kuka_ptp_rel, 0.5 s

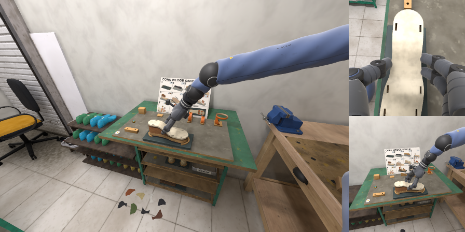R joints 132 44 -124 127 -38 10 -157, 681 -63 92, 26 48 -84, 90 -44 2, 54, tips 0 -40 176, 15 34 178, -15 39 178. Torso joints 513. Base. Head -9 30. Camera 144 -20 474, 86 -14 -50, -16 -99 0

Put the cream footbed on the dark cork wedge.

PTP_REL {A1 -0.56, A2 0.08, A3 -0.14, A4 0.22, A5 0.15, A6 -0.69, A7 -0.26}
GRIP(38.6)
